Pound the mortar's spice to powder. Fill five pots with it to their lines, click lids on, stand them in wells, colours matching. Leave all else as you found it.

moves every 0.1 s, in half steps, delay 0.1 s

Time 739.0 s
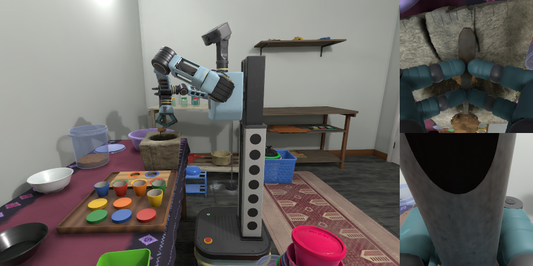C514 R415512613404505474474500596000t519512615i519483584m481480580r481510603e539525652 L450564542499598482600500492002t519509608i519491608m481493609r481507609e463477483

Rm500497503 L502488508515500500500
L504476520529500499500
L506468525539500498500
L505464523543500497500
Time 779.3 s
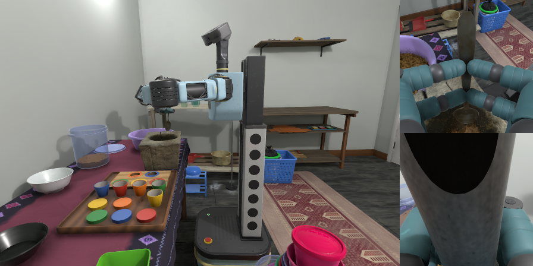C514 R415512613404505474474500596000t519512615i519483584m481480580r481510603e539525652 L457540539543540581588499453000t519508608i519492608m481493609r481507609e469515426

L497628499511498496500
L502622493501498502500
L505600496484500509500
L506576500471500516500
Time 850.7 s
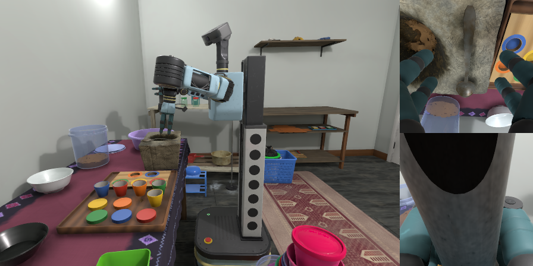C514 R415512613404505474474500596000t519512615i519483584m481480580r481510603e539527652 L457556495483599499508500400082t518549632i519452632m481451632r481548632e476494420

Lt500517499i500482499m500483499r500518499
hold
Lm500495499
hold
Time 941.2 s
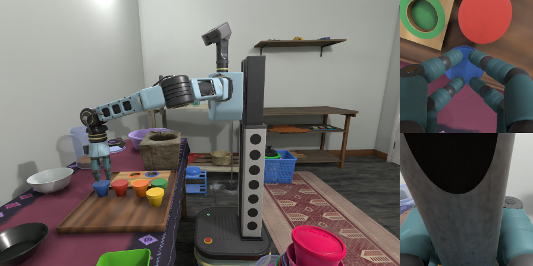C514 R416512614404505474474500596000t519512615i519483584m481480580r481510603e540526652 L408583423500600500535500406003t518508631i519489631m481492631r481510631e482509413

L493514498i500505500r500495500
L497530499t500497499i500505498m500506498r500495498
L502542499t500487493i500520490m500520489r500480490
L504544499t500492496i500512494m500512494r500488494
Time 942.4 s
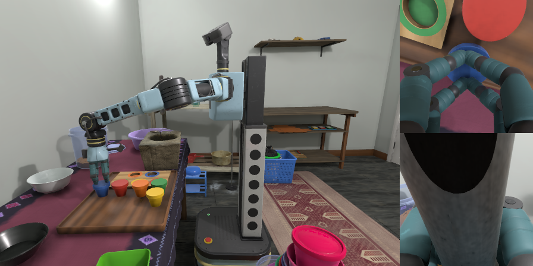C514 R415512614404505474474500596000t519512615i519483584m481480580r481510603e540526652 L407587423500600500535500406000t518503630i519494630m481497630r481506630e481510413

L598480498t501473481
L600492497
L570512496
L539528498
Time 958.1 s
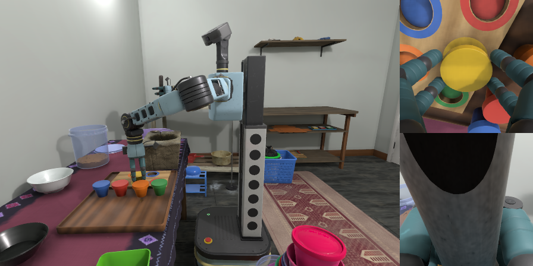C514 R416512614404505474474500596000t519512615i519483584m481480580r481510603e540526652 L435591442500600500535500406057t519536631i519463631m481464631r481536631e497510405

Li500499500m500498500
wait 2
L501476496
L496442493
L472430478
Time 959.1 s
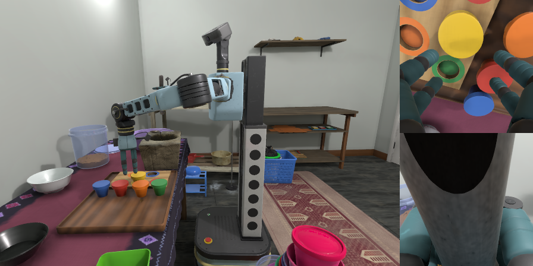C514 R416512614404505474474500596000t519512615i519483584m481480580r481510603e540526652 L424580435501600501535500406060t518538631i519462631m481462631r481537631e492508407

L396492426e424498543
L421494444e439496539
L455496464
hold
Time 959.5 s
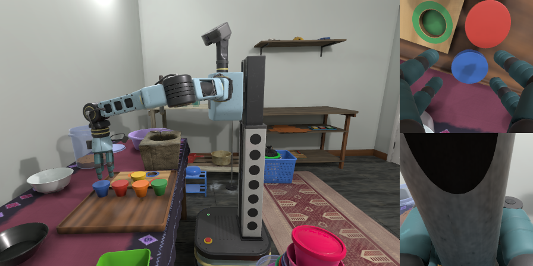C514 R416512614404505474474500596000t519512615i519483584m481480580r481510603e540526652 L408579424501600501535501406060t518538631i519462631m481462631r481537631e482508413

hold
hold
hold
L500522494
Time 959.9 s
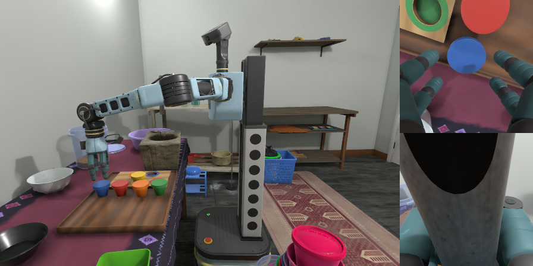C514 R416512614404505474474500596000t519512615i519483584m481480580r481510603e540526652 L407579423500600500535500406060t518538631i519462631m481462631r481537631e482508413

L499546492
L502562493
L503562495
L503544497
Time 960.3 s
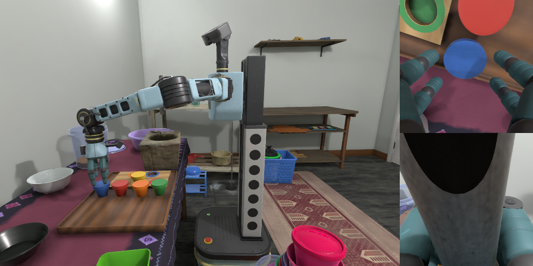C514 R416512614404505474474500596000t519512615i519483584m481480580r481510603e540526652 L407586422500600500535500406060t518538631i519462631m481462631r481537631e480511414

hold
L504506499
hold
hold
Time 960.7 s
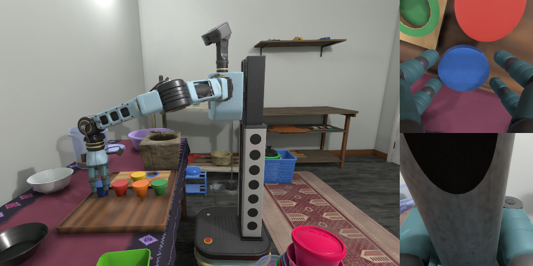C514 R416512614404505474474500596000t519512615i519483584m481480580r481510603e540526652 L407590422500600500535500406060t518538631i519462631m481462631r481537631e480512415

hold
Lt500488500i500512500m500512500r500488500
hold
Lt500488500i500512500m500512500r500488500
Lt500499500i500501500m500502500r500495500
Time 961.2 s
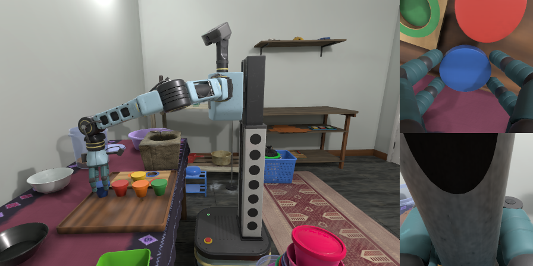C514 R416512614404505474474500596000t519512615i519483584m481480580r481510603e540526652 L407590422500600500535500406046t518530631i519469632m481468632r481530631e480512415

Lt500495499i500508498m500508498r500494498
Lt500491497i500515496m500515496r500488496
Lt500488497i500519495m500520495r500484496
Lm500518495r500484496
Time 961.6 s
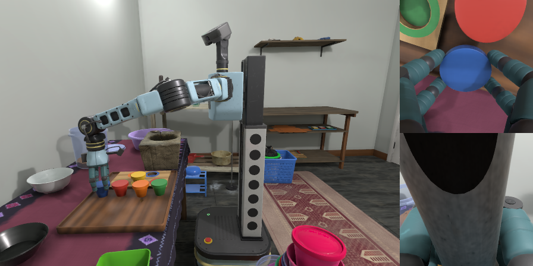C514 R416512614404505474474500596000t519512615i519483584m481480580r481510603e540526652 L407590422500600500535500406044t519530631i519470631m481469631r481529631e480512415

Li500517496
hold
Lm500517496
hold
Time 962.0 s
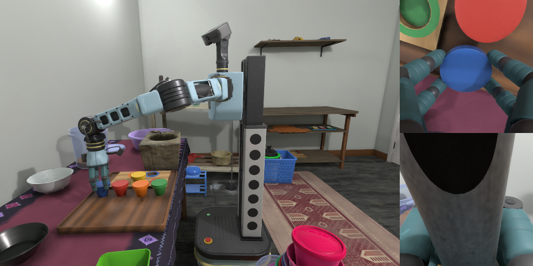C514 R416512614404505474474500596000t519512615i519483584m481480580r481510603e540526652 L407590422500600500535500406044t519530631i519470631m481470631r481529631e480512415

hold
hold
L504488499
L504472499
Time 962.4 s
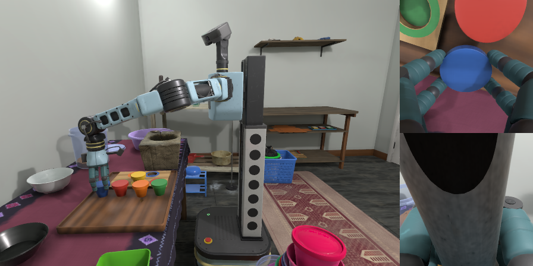C514 R416512614404505474474500596000t519512615i519483584m481480580r481510603e540526652 L407590422500600500535500406044t519530631i519470631m481470631r481529631e480512415

L502446499
L501418497
L517412513
L541426537e533474479
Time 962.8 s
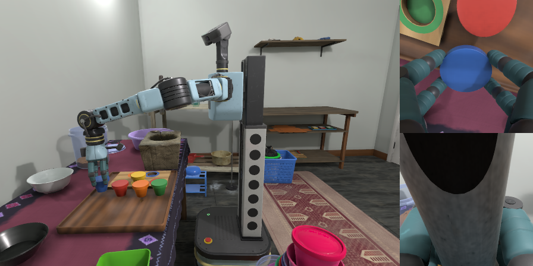C514 R416512614404505474474500596000t519512615i519483584m481480580r481510603e540526652 L406581423500600500535500406044t519530631i519470631m481470631r481529631e482509413

L567452565e544476473
L585474582
L594490590
L597498593
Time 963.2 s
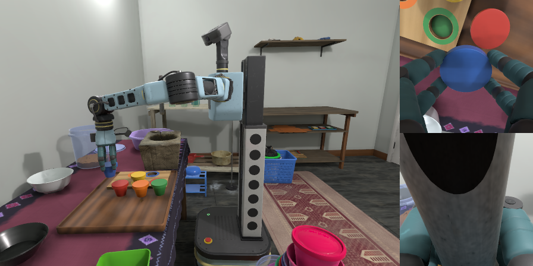C514 R416512614404505474474500596000t519512615i519483584m481480580r481510603e540526652 L417573433499600500535500406044t519530631i519470631m481470631r481529631e490506408

L598500595
L598500595
L598500595
L595500593
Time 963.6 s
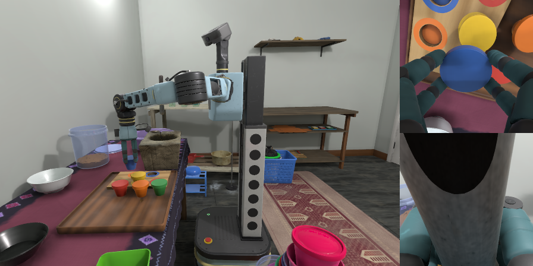C514 R416512614404505474474500596000t519512615i519483584m481480580r481510603e540526652 L432573448499600499535500406044t519530631i519470631m481470631r481529631e495507405

L582516579
L557540553
L532562528
L516570510
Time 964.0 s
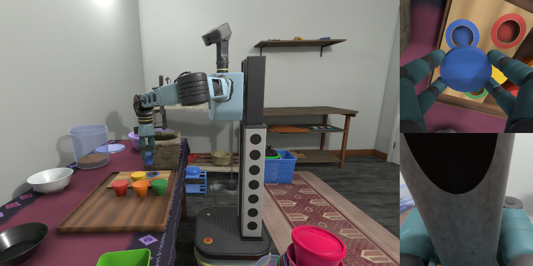C514 R416512614404505474474500596000t519512615i519483584m481480580r481510603e540526652 L443577461500600499535500406044t519530631i519470631m481470631r481529631e495508406

L507562502
L506548498
L504536499e487502506
L503530497
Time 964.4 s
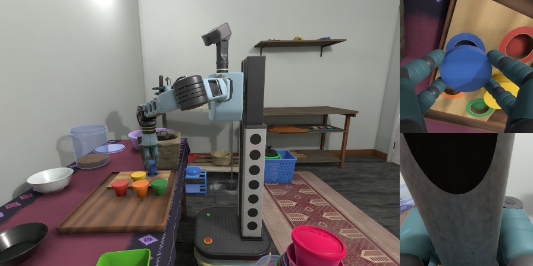C514 R416512614404505474474500596000t519512615i519483584m481480580r481510603e540526652 L444587462500600500535500406044t519530631i519470631m481470631r481529631e493510406

L503522497
hold
hold
hold
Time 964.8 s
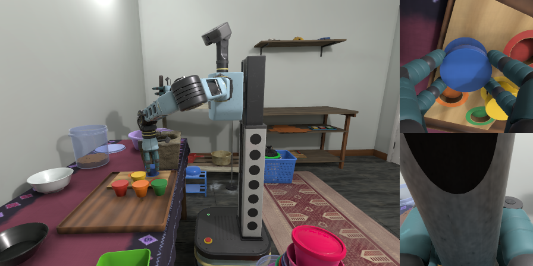C514 R416512614404505474474500596000t519512615i519483584m481480580r481510603e540526652 L444590461500600500535500406044t519530631i519470631m481470631r481529631e492510407

hold
hold
L502500499t500494499i500508498m500509498r500492498
Lt500501500i500501500m500501500r500501500
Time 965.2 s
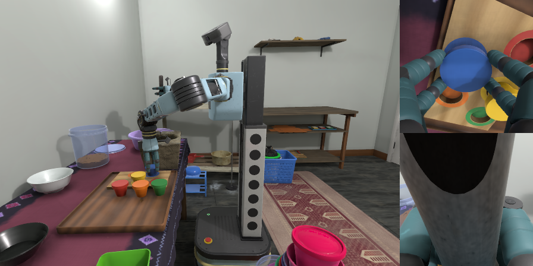C514 R416512614404505474474500596000t519512615i519483584m481480580r481510603e540526652 L444590461500600500535500406044t519530631i519470631m481470631r481529631e492510407

Lt500502500i500498500m500498500r500502500
Lt500504500i500496500m500496500r500504500
Lt500507500i500493500m500493500r500507500
Lt500507500i500493500m500493500r500508500
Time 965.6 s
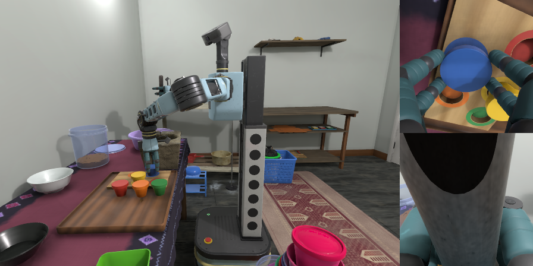C514 R416512614404505474474500596000t519512615i519483584m481480580r481510603e540526652 L444591462500600500535500406050t519533631i519467631m481467631r481532631e492510407

Lt500504500i500496500m500496500r500506500
Lm500499500r500502500
hold
hold
L503480495
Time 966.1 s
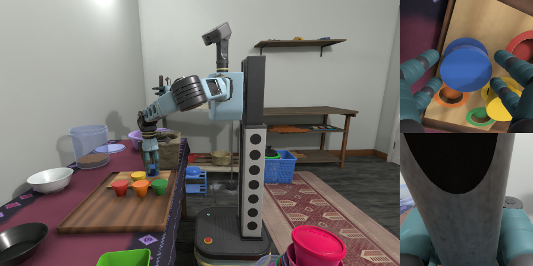C514 R416512614404505474474500596000t519512615i519483584m481480580r481510603e540526652 L444591462500600500535500406060t519538631i519462631m481462631r481538631e492510407

L506446492500502500500
L514432470500510500500
L528442438500524500500
L540466407500536500500
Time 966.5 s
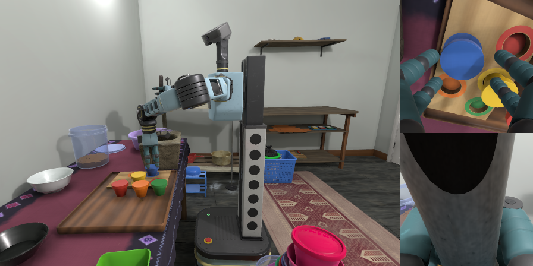C514 R416512614404505474474500596000t519512615i519483584m481480580r481510603e540526652 L446582458500600500530500405060t519538631i519462631m481462631r481538631e498509404

L549482390500542500500
L551490383500546500500
L552494380500546500500
L551496383499546498500
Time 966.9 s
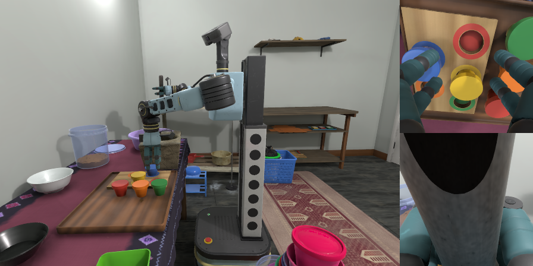C514 R416512614404505474474500596000t519512615i519483584m481480580r481510603e540526652 L453579440500600501506501400060t519538631i519462631m481462631r481538631e518510400

L550496387497544499500e600516504
L542498409497536499500e575512505
L528498443
hold
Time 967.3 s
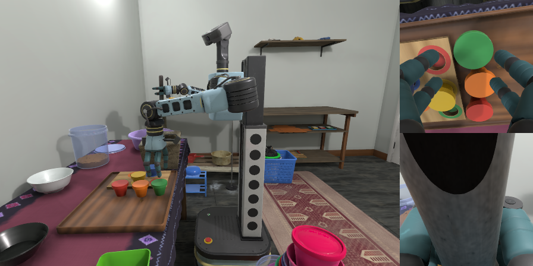C514 R416512613404505474474500596000t519512615i519483584m481480580r481510603e540526652 L460579425500600500485500401060t519538631i519462631m481462631r481538631e532512401

hold
hold
hold
L503524497
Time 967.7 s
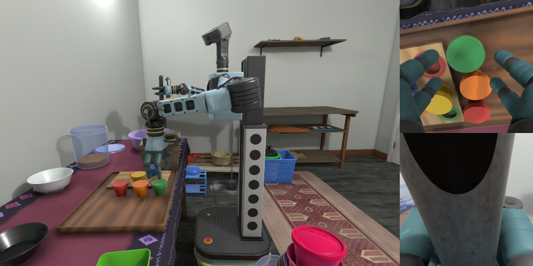C514 R416512614404505474474500596000t519512615i519483584m481480580r481510603e540526652 L460579424500600500483500401060t519538631i519462631m481462631r481538631e532512401

L503546497
L503562497
L503562497
L503544497501500502500
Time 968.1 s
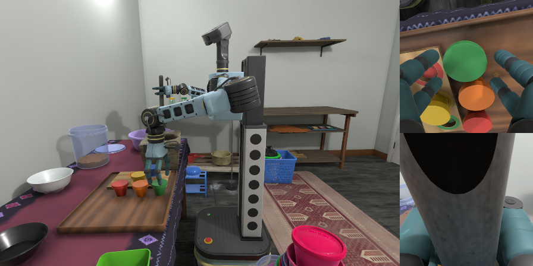C514 R416512614404505474474500596000t519512615i519483584m481480580r481510603e540526652 L460587423501600500484500401060t519538631i519462631m481462631r481538631e530511400

hold
hold
hold
hold
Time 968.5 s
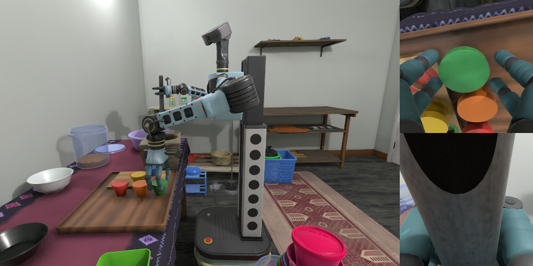C514 R416512614404505474474500596000t519512615i519483584m481480580r481510603e540526652 L460590423500600500484500401060t519538631i519462631m481462631r481538631e530511400

Lt500494500i500506500m500506500r500494500
Lt500488500i500512500m500512500r500488500
Lt500488500i500512500m500512500r500488500
Lt500488500i500512500m500512500r500488500
Lt500499499i500503499m500503499r500497499
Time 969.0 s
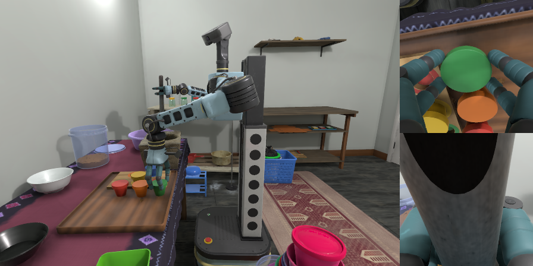C514 R416512614404505474474500596000t519512615i519483584m481480580r481510603e540526652 L460590423500600500484500401044t519529631i519469631m481469631r481531631e530511400

Lt500495499i500510498m500510498r500491498
Lt500491497i500517495m500517495r500484495
Lt500489497i500518495m500518495r500482495
hold
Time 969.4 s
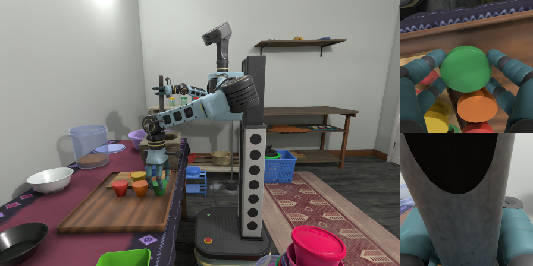C514 R416512614404505474474500596000t519512615i519483584m481480580r481510603e540526652 L460590423500600500484500401042t519529631i519471631m481470631r481530631e530511400

Lm500517496r500483496
hold
hold
hold
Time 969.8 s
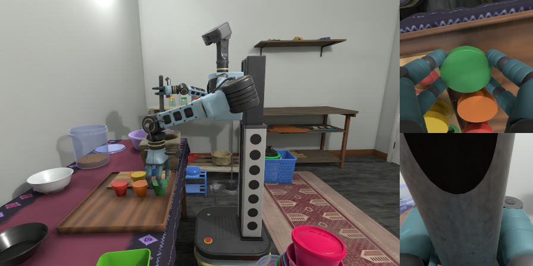C514 R416512614404505474474500596000t519512615i519483584m481480580r481510603e540526652 L460590423500600500484500401042t519528630i519471631m481470631r481530631e530511400

hold
L504496499
L504480499
L502458499
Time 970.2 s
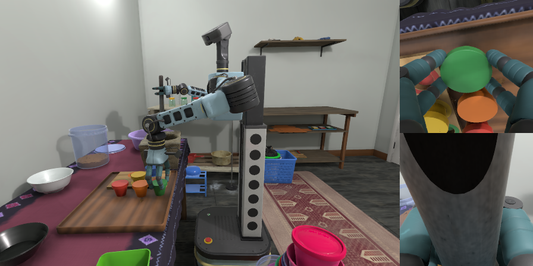C514 R416512614404505474474500596000t519512615i519483584m481480580r481510603e540526652 L460590423500600500484500401042t519528630i519471631m481470631r481530631e530511400

L500428500
L492408502500502500500e509508501
L463418514500510500500e465502496
L426442530500518500500
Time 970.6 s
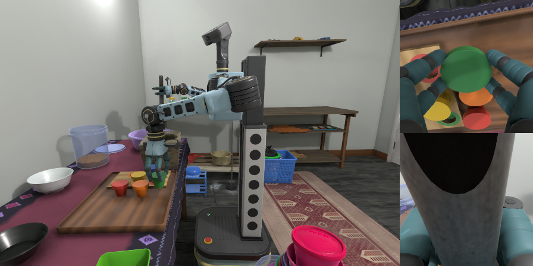C514 R416512614404505474474500596000t519512615i519483584m481480580r481510603e540526652 L459579424500600500483500401042t519528630i519471631m481470631r481530631e531512401

L395470544500524500500
L380486551500528500500
L376496552501528502500
L377498554501530502500
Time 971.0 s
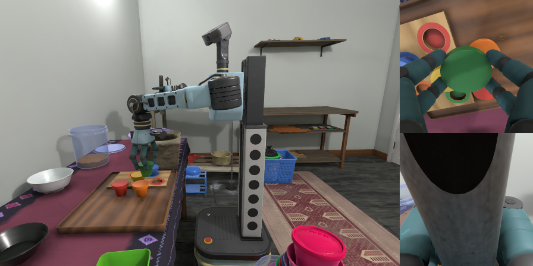C514 R416512614404505474474500596000t519512615i519483584m481480580r481510603e540526652 L442573430501600500470500405042t519528630i519471631m481470631r481530631e510509401

L377498554501528502500
L381502553501528502500e375482555
L406522541501522502500
L437546527501516502500
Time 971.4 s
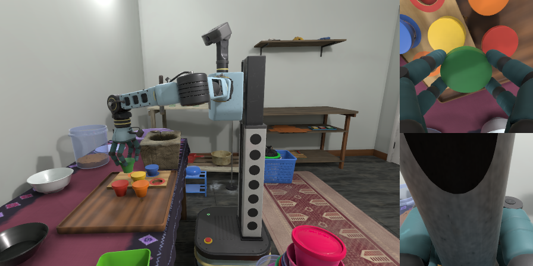C514 R416512614404505474474500596000t519512615i519483584m481480580r481510603e540526652 L422574439501600500455501411042t519528630i519471631m481470631r481530631e489506409

L468564512
L489570504
L499560498
L503546497
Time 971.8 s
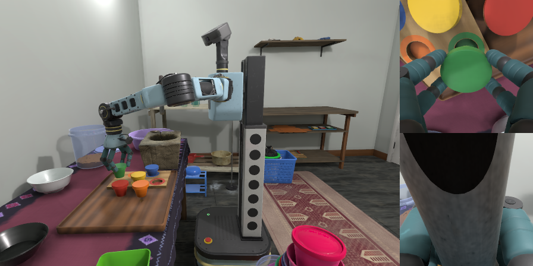C514 R416512614404505474474500596000t519512615i519483584m481480580r481510603e540526652 L416584442501600500450501413042t519528630i519471631m481470631r481530631e483509412

L503534497
L503528497
L503518497
L503510497501500502500
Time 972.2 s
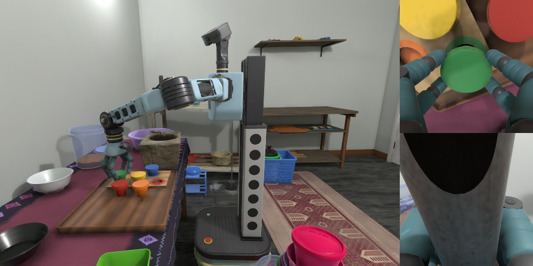C514 R416512614404505474474500596000t519512615i519483584m481480580r481510603e540526652 L416590442501600500451501413042t519528630i519471631m481470631r481530631e483511413

hold
hold
hold
Lt500495499i500509498m500509498r500491498
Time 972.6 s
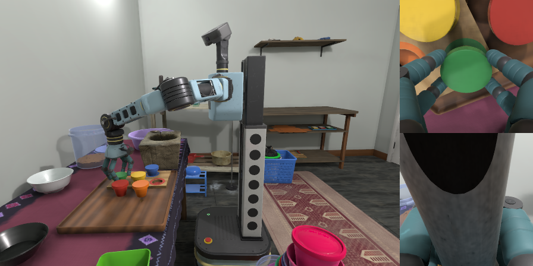C514 R416512614404505474474500596000t519512615i519483584m481480580r481510603e540526652 L416590442500600500450500413041t519528630i519471631m481470631r481530631e483511412

Lt500499500i500499500m500499500r500500501
Lt500502500i500498500m500498500r500502500
Lt500504500i500496500m500496500r500504500
Lt500508500i500493500m500493500r500507500
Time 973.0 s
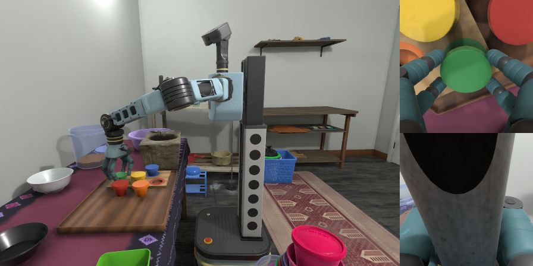C514 R416512614404505474474500596000t519512615i519483584m481480580r481510603e540526652 L416590442500600500451500413045t519530630i519468631m481468631r481532631e483511412

Lt499508501i500493500m500493500r500507500
Lt499505501i500495500m500496500r500504500
Li500498500m500499500
hold
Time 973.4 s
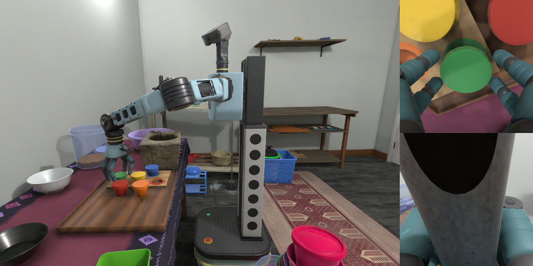C514 R416512614404505474474500596000t519512615i519483584m481480580r481510603e540526652 L416591442500600500451500413059t519538631i519462631m481462631r481538631e483511412

hold
L503480497
L504448494
L514430472
L530440436
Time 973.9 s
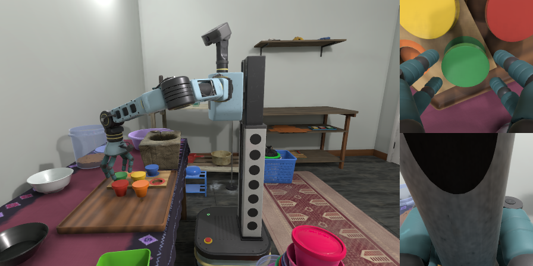C514 R416512614404505474474500596000t519512615i519483584m481480580r481510603e540526652 L416585441500600500450500413059t518538631i519462631m481462631r481538631e485509411

L541460407
L545478393
L538488410
L524494444
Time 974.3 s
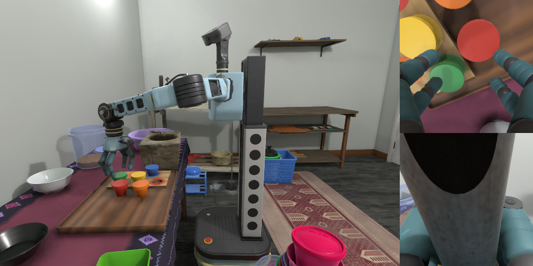C514 R416512613404505474474500596000t519512615i519483584m481480580r481510603e540526652 L423579426500600501451500413059t518538631i519462631m481462631r481538631e495509405

L513498475
hold
hold
hold
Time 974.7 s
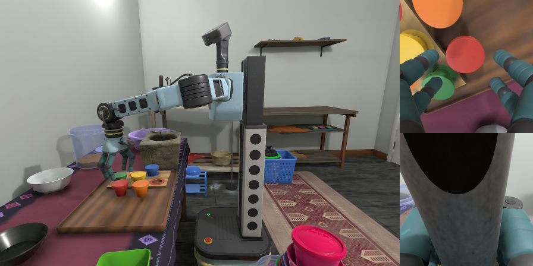C514 R416512614404505474474500596000t519512615i519483584m481480580r481510603e540526652 L424579423500600500450500413059t518538631i519462631m481462631r481538631e497509405

L503520497
L504542499
L504560499e483504506
L502562499
L502544499
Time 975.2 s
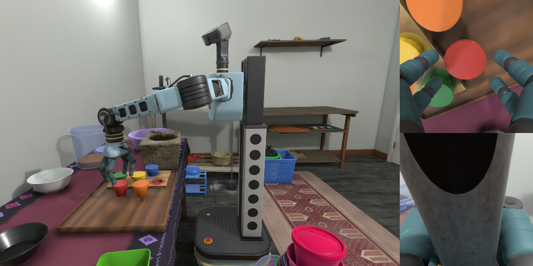C514 R416512614404505474474500596000t519512615i519483584m481480580r481510603e540526652 L424586423500600500451501413059t518538631i519462631m481462631r481538631e495510405

L504524499
hold
hold
hold
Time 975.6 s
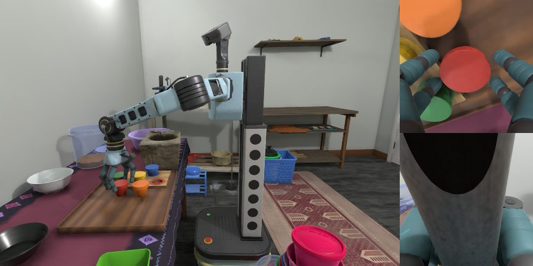C514 R416512614404505474474500596000t519512615i519483584m481480580r481510603e540526652 L424590423500600500451500413059t518538631i519462631m481462631r481538631e495510406

hold
Lt500488500i500512500m500512500r500488500
hold
Lt500488500i500512500m500512500r500488500
Lt500498500i500505500m500501500r500499500
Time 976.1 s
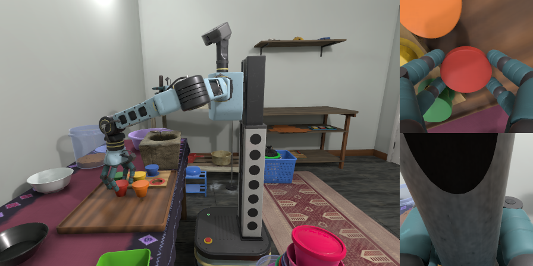C514 R416512614404505474474500596000t519512615i519483584m481480580r481510603e540526652 L424590423500600500451500413044t519529632i519469632m481468632r481531632e495510406

Lt500495498i500507498m500508498r500493498
Lt500491497i500514496m500515496r500486496
Lt500488496i500518495m500519495r500481495
hold
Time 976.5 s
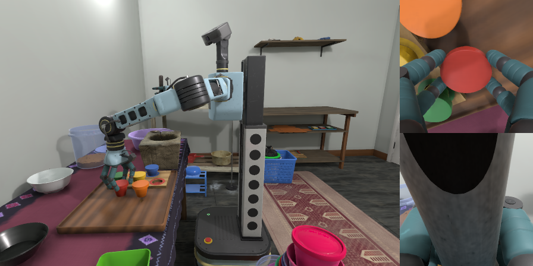C514 R416512614404505474474500596000t519512615i519483584m481480580r481510603e540526652 L424590423500600500451500413042t519528631i519470631m481469631r481530631e495510406

hold
hold
hold
hold
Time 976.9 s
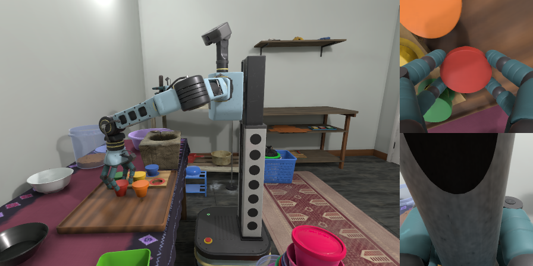C514 R416512614404505474474500596000t519512615i519483584m481480580r481510603e540526652 L424590423500600500451500413042t519528630i519470631m481469631r481530631e495510406

hold
hold
L502488499
L502470499
